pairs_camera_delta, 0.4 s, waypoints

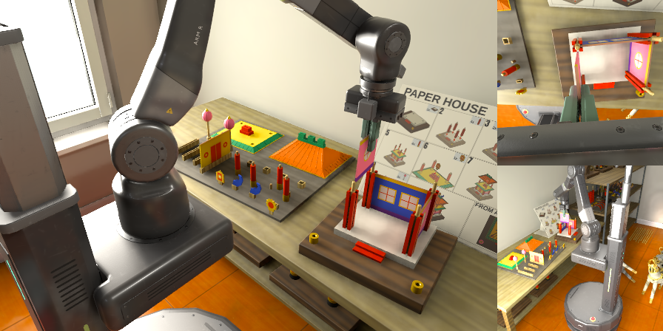R 262 -46 852, 3 85 52, 77 31 -55, 3. Base. Camera 651, -2 -86 -52

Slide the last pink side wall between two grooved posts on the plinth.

position x=+2 y=+61 z=+36 rotation rx=+0.2 ry=+0.0 rz=-0.1 grip=-3 | base forward=+0 left=+0 turn_left=+0.0
